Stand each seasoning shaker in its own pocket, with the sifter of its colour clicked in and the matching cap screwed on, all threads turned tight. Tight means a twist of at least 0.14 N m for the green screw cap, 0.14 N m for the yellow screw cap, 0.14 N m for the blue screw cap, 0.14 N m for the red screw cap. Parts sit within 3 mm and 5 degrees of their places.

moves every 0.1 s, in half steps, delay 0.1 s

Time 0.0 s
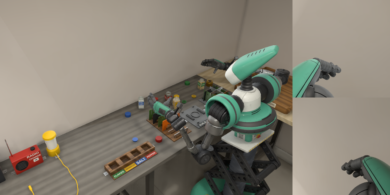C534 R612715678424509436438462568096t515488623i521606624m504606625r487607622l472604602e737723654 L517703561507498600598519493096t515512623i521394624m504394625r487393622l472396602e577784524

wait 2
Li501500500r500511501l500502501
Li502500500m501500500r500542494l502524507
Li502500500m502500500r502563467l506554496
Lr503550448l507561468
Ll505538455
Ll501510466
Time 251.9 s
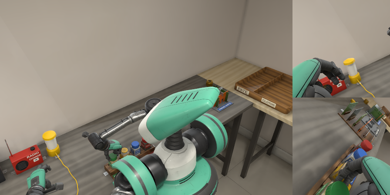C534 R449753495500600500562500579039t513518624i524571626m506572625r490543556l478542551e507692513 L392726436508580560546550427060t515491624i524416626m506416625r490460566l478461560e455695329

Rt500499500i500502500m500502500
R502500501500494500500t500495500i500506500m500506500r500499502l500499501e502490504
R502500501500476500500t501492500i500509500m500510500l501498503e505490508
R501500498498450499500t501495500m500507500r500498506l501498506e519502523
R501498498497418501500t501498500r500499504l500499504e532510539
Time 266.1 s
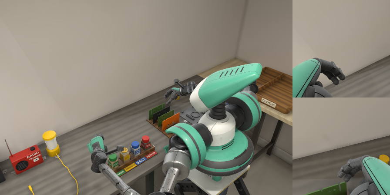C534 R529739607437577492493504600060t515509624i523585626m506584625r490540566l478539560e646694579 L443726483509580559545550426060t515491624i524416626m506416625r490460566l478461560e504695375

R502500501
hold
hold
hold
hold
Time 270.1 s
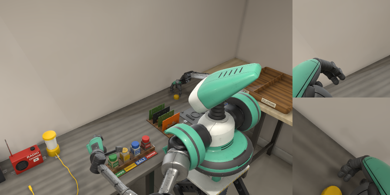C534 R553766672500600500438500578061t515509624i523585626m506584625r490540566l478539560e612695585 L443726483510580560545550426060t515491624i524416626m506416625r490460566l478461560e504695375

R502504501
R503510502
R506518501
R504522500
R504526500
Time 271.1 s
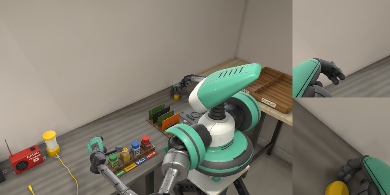C534 R554773672500600500438500578061t515509624i523585626m506584625r490540566l478539560e610700585 L443726483510580560545550426060t515491624i524416626m506416625r490460566l478461560e504695375

hold
Rt500505500i500496500m500495500
R500500500500498500500
Rt500505500i500496500m500495500
Rt500504500i500495500m500495500
Rt500504500i500495500m500495500
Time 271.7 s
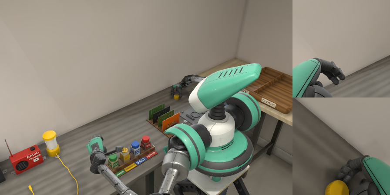C534 R554774672500600500437500578052t515513624i523581626m506580625r490540566l478539560e610701585 L443726483510580560545550426060t515491624i524416626m506416625r490460566l478461560e504695375

Rt500504500i500495500m500495500
Rt500504500i500495500m500495500
Rt500504500i500494500m500495500
Rt500499500i500494500m500499500
R498498499t500504499i500498499m500498499
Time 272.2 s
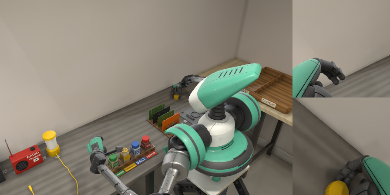C534 R554774672500600500437500578040t515518624i523573626m506573625r490540566l478539560e610701585 L443726483510580560545550426060t515491624i524416626m506416625r490460566l478461560e504695375

R498490499502500501500t501515497i500495498m500494498r500500498l501501498
R499480497503498502500t502525495i499491498m500490497r500500497
R501470491511492509500t502526493i499488497m500488496l501501497
R500466481518486516500t502525494i498486497m499487496r500500497
R497466467529478525500r500500497l501500498e595470498
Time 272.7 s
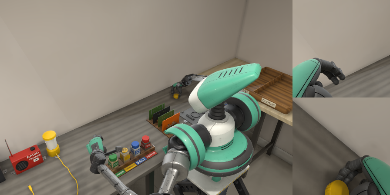C534 R553770672498600504435496576037t515520624i524572625m506572625r490540564l479540557e615697585 L443726483510580560545550426060t515491624i524416626m506416625r490460566l478461560e504695375

R491470457534470533500r500500497l500500498e602494488
R490476456530470531500t502525493r500500497l500500498
R490482463525474525500
R489486468520476522500r500501497l500501498
R491486469518476520500
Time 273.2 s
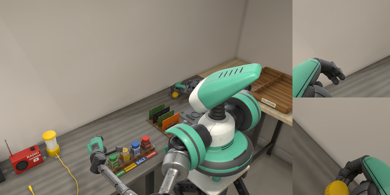C534 R550762662470592527425460552036t515520624i523572625m505571625r490540559l479540554e640701581 L443726482510580560545550426060t515491624i524416626m506416625r490460566l478461560e504695375

R490484466518474520500
R491482461519472519500r500501498l500501498
R490482459517470518500
R483476447518460516500
R475470430521448515500r500502499e500554477
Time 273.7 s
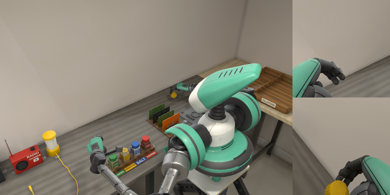C534 R547758653450581531422443526036t515520624i523572625m505571625r490541556l478542551e647717574 L443726483510580560545550426060t515491624i524416626m506416625r490460566l478461560e504695375

R470466418521438508500e491544485
R469466413522436499500
R464464410521434492500
R462462409521434489500
R463464407522436488500
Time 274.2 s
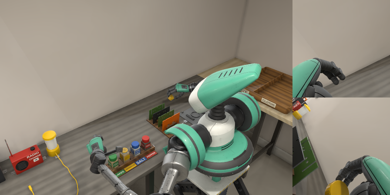C534 R538749631437576515423442472036t515520624i523572625m505571625r490543555l478542551e643721574 L443726483510580560545550426060t515491624i524416626m506416625r490460566l478461560e504695375

R463464407522436490500
R465466415522438495500e452488520
R469470425516444501500e451490519
R476476440510456504500
R483484459505468503500
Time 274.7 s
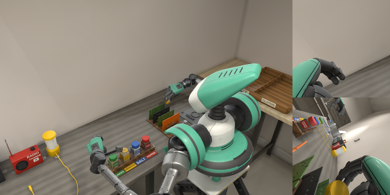C534 R530742610438578498445454430036t515520624i523572625m505571625r490543555l478542551e635719578 L443726483510580560545550426060t515491624i524416626m506416625r490460566l478461560e504695375

R492490479502482504500
R496496491
hold
hold
hold
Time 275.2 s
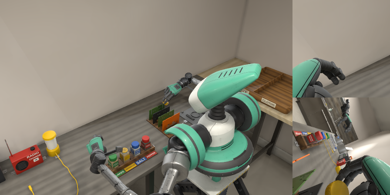C534 R528739604437577491457455422036t515520624i523572625m505571625r490543555l478542551e630719579 L443726483510580560545550426060t515491624i524416626m506416625r490460566l478461560e504695375

Rt501525494m501488496 B500504500
B500512500
B500524500
B500535501
B499544501
B499550501
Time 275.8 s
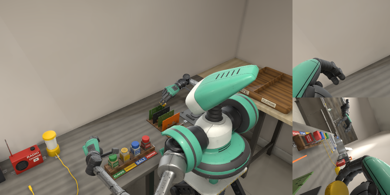C534 R522740600436577490457455422036t514520624i524571625m507571625r490543555l478542551e624719574 L437725478509580559545550426060t515491624i524416626m506416625r490460566l478461560e498695370

B500553501
B500553502
B500549502
B499543501
B500535500
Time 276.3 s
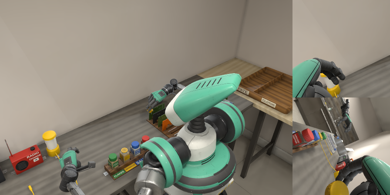C534 R497739580437577490458455421036t514520624i524571625m507571625r490543555l478542551e599719555 L413726458509580560546550426060t515491624i524416626m506416625r490460566l478461560e475695350

B500525500
B500513501
hold
Rt503526493m499488496
hold
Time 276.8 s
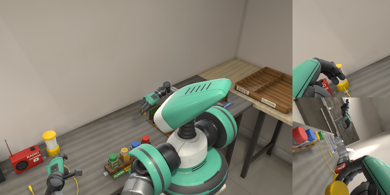C534 R490739574437577490458455421036t514520624i524571625m507571625r490543555l478542551e593719550 L406726452509580560546550426060t515491624i524416626m506416625r490460566l478461560e469695345

hold
hold
hold
hold
hold
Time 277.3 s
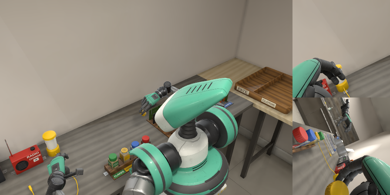C534 R490739575437577490458455421036t515520624i523571625m506571625r490543555l478542551e594719550 L407726453509580560546550426060t515491624i524416626m506416625r490460566l478461560e469695346

R496500488501490498500
R488500469505480496500
R475500445509464496500
R467500423514450499500
R462502406517438506500
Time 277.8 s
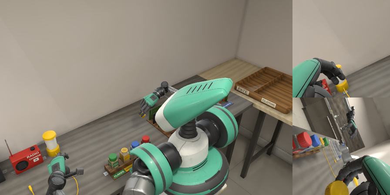C534 R488740569440578484468459415036t515520624i523571625m506571625r490543555l478542551e589719551 L407726453509580560546550426060t515491624i524416626m506416625r490460566l478461560e469695346

R460502398521434511500e427498500
R460502393521434515500e425496496
R458502392521434515500e418494492
R457502394524432510500e408490486
R458502397526434504500e399480480
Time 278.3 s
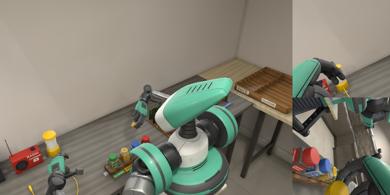C534 R478741542447578467524476406036t515520624i523571625m506571625r490543555l478542551e569719551 L407726453509580560546550426060t515491624i524416626m506416625r490460566l478461560e469695346

R458502404530438493500e395468473
R461502410536442484500e391448468
R466504418542448477500e389424462
R470504427546454472500e392410450
R474508439547462470500e399410435
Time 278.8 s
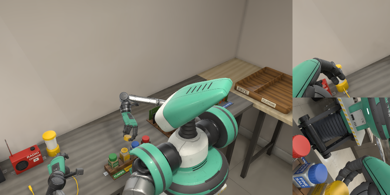C534 R468742518474591469570496429036t515520624i523571625m506571625r490543555l478542551e542708544 L407726453509580560546550426060t515491624i524416626m506416625r490460566l478461560e469695346

R478512449545468473500e411432424
R484508464535476482500e433460433
R491508476525484487500
R497504489511492493500
hold
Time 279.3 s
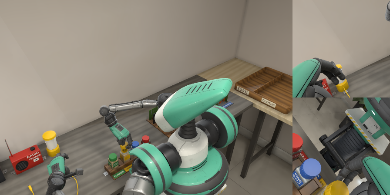C534 R464745507499600498586500448036t515520624i523571625m506571625r490543555l478542551e522694528 L407726452509580560546550426060t515491624i524416626m506416625r490460566l478461560e469695346

hold
hold
R500500500
R501504498
R500508496
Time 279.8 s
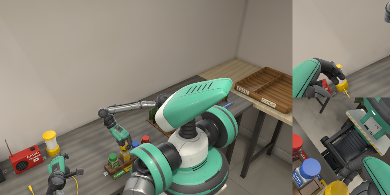C534 R464746507500600500586500449036t515520624i523571625m506571625r490543555l478542551e521694527 L407726453509580560546550426060t515491624i524416626m506416625r490460566l478461560e469695346

R502510497
R501512498
R500512500
R500512500
R500510500
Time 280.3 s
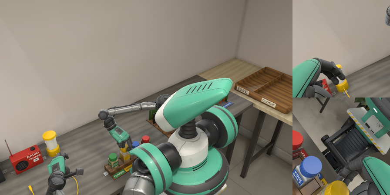C534 R464749506500600500586500449036t515520624i523571625m506571625r490543555l478542551e521696526 L407726453509580560546550426060t515491624i524416626m506416625r490460566l478461560e469695346

R500510500
R500512500
R500512500
R500512500
R500510500
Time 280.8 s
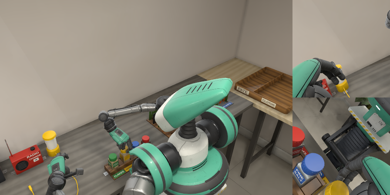C534 R464752506500600500586500449036t515520624i523571625m506571625r490543555l478542551e521697526 L407726453509580560546550426060t515491624i524416626m506416625r490460566l478461560e469695346

R502512501
R502512501
R502512501
R502516501
R499500502
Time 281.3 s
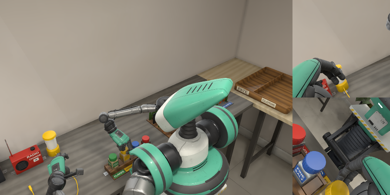C534 R464753506500600500586500449036t514520624i523572625m506571625r490543555l478542551e521698526 L407726452509580560546550426060t515491624i524416626m506416625r490460566l478461560e469695346

R499498502
hold
hold
hold
Rt504526493
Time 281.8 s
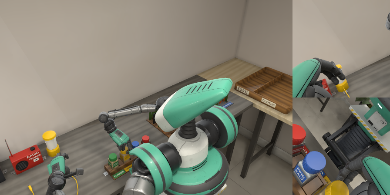C534 R464753506500600500586500449036t514520624i523572625m506571625r490543555l478542551e521698526 L407726453509580560546550426060t515491624i524416626m506416625r490460566l478461560e469695346

R502502501500514500500t505533490i498484496m500485495
R502502501500554500500t505538486i498481494m499482493
R502502501503594499500t505539486i498480494e554514561
R502502501501616498500m499481493
R502502501500620500500e589512581
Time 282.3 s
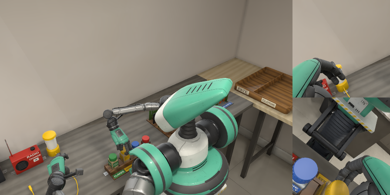C534 R464753506500600501556501417036t515521624i523572625m505571625r490543555l478542551e526700532 L407726453509580560546550426060t515491624i524416626m506416625r490460566l478461560e469695346

R502502501500620500500
R503504499501620498500e600496566
R503504499500620500500
R503504499500616500500e588472545
R503504499500604500500e565450531
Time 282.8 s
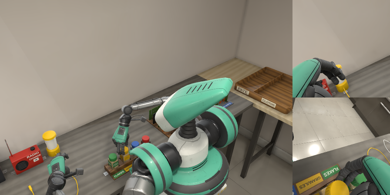C534 R464753506500600501447501415035t515520624i523571625m505570625r490543555l478542551e553698551 L407726453509580560546550426060t515491624i524416626m506416625r490460566l478461560e469695346

R503506499500592500500
R503506499500586500500e524434507
R504506498501582498500e511454502
R504506498501580498500e504486500
R504506498501584498500
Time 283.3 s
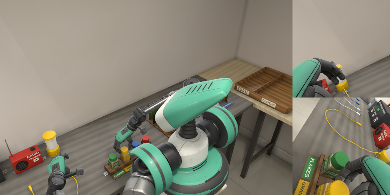C534 R464753506500600500405500468035t514520624i523571625m505570625r490543555l478542551e559686554 L407726453509580560546550426060t515491624i524416626m506416625r490460566l478461560e469695346

R503506499503592499500
R503506499503602499500
R503504499503610499500e431512471
R501504498503608499500
R501504498503584499500
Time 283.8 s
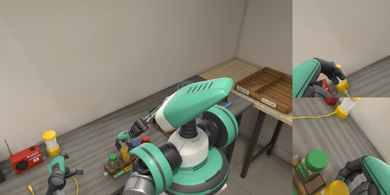C534 R464753506500600499419500558035t515520624i524571625m505570625r490543555l478542551e547689549 L407726453509580560546550426060t515491624i524416626m506416625r490460566l478461560e469695346

R501504498503558499500
R501504498503544499500e463504477
R501504498501540498500
R501502498501540498500
R501502498501540498500
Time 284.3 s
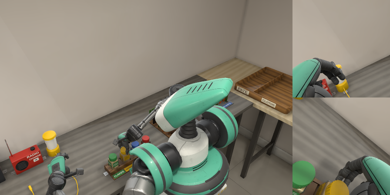C534 R464753506500600500451500587035t515520624i524571625m505570625r490543555l478542551e537691543 L407726453509580560546550426060t515491624i524416626m506416625r490460566l478461560e469695346

R501502498500540500500
R501502498500538500500
R500502500501538498500e473506476
R498502499501540498500e473492476
R499502497501540498500e472486473
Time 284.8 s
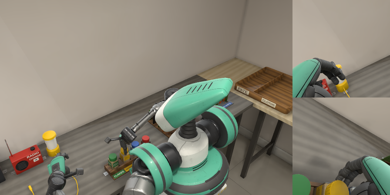C534 R464753506500600500483500599035t515520624i524571625m505570625r490543555l478542551e531693538 L407726453509580560546550426060t515491624i524416626m506416625r490460566l478461560e469695346

R500502500500546500500
R500502500500574500500e465518462
R498502499503602499500e454510446
R498502499504614498500
R498502499503606499500
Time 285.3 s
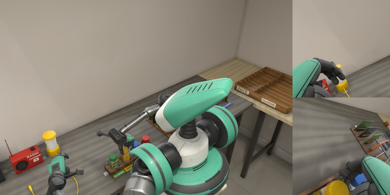C534 R464753506500600500551500586035t515520624i524571625m505570625r490543555l478542551e521693527 L407726453509580560546550426060t515491624i524416626m506416625r490460566l478461560e469695346

R498502499500568500500
R500500500500528500500
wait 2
Rt503528492i498486497m500487496
R499502502500498500500t501508499i499496499m500496499
Rt500499500i500501500m500501500
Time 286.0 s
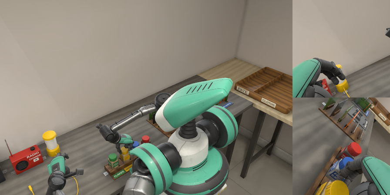C534 R464753506500600500574500567036t515520624i523572625m505571625r490543555l478542551e519691524 L407726453509580560546550426060t515491624i524416626m506416625r490460566l478461560e469695346

R500502500500498500500t500499500
Rt500499500i500501500m500501500
R500502500500494500500t500498500i500502500m500502500
R500500500500478500500t500494500i500506500m500506500r500499502l500499501
R499498502500454500500t500492500i500510500m501510500r500498504l500498504e509502515
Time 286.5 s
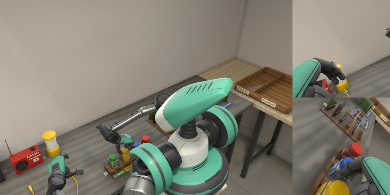C534 R464754506500600500572500570042t515517624i523575625m505574625r490543556l478542551e519690524 L407726453509580560546550426060t515491624i524416626m506416625r490460566l478461560e469695346

R500498500498422499500t500495500i500507500m501507500l501497504e524512534
R500500500497394501500i500502500r500499506l501499505e538516552
R500500500499382502500t501501500
R500500500499378502500r500500504l500500503e558468562
R503498499497378501500
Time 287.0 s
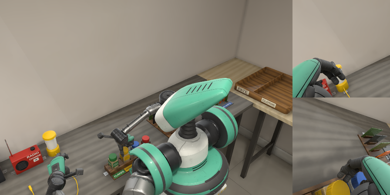C534 R464754506500600500509500600056t515511624i523582625m506582625r490541562l478539557e526692533 L407726453509580560546550426060t515491624i524416626m506416625r490460566l478461560e469695346

R503500499498378499500r500500502l500500502
R503500499497378501500
R503500499497378501500
R503500499497382501500r500499501e589494546
R502502501497388501500
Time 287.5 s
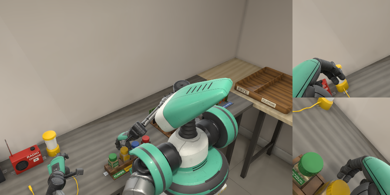C534 R464753506500600500415500553055t515512624i523582625m506582625r490541565l478539559e547686549 L407726453509580560546550426060t515491624i524416626m506416625r490460566l478461560e469695346

R499500502496400500500e551488520
R499500502496414500500
R497500501496424500500
R497496501494426501500
R499498502496424502500
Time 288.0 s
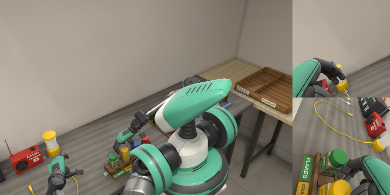C534 R464754506501600501406501465055t515512624i523582625m506582625r490540566l478539559e559686554 L407726453509580560546550426060t515491624i524416626m506416625r490460566l478461560e470696346

R499498502497422501500
R500500500497416501500
R500500500497402501500
R500500500499388502500e430544464
R497498501499380502500
